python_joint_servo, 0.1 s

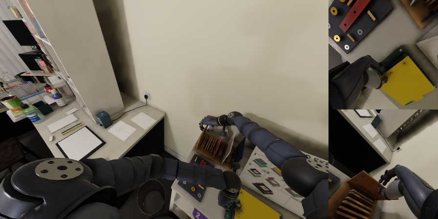R joints 75 4 -95 35 122 -46 -73, 682 33 160, 18 5 -98, 10 99 7, 13, tips 15 33 125, 24 61 125, 6 61 126, -10 40 66, -21 39 60. L joints 39 -5 -76 74 44 -74 151, 382 -214 50, -14 -80 -58, -10 -57 82, 0, tips 15 -39 124, 24 -54 126, 5 -54 126, -10 -43 56, -22 -41 51. Torso joints 798. Base. Camera 125 41 740, 67 37 -64, 48 -88 0
right.servo_j([1.310, 0.066, -1.657, 0.619, 2.132, -0.796, -1.281])
right.gripper.move(0.013)
right.move_thumb(0.015, 0.033, 0.125)
right.move_index(0.024, 0.061, 0.125)
right.move_middle(0.006, 0.061, 0.126)
right.move_ring(-0.010, 0.040, 0.066)
right.move_little(-0.021, 0.039, 0.060)
left.servo_j([0.675, -0.083, -1.327, 1.296, 0.774, -1.290, 2.641])
left.gripper.move(0.000)
left.move_thumb(0.015, -0.039, 0.124)
left.move_index(0.024, -0.054, 0.126)
left.move_middle(0.005, -0.054, 0.126)
left.move_ring(-0.010, -0.043, 0.056)
left.move_little(-0.022, -0.041, 0.051)
torso.move(0.798)
base.move(0.000, 0.000, 0.000)

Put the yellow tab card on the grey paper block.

right.servo_j([1.303, 0.063, -1.654, 0.611, 2.133, -0.792, -1.291])
right.gripper.move(0.002)
right.move_thumb(0.015, 0.038, 0.125)
right.move_index(0.024, 0.057, 0.125)
right.move_middle(0.006, 0.055, 0.126)
right.move_little(-0.021, 0.039, 0.059)
left.servo_j([0.726, -0.083, -1.383, 1.301, 0.806, -1.309, 2.689])
left.gripper.move(0.005)
left.move_thumb(0.015, -0.036, 0.124)
left.move_index(0.024, -0.058, 0.126)
left.move_middle(0.005, -0.057, 0.126)
left.move_ring(-0.011, -0.043, 0.056)
left.move_little(-0.021, -0.041, 0.051)
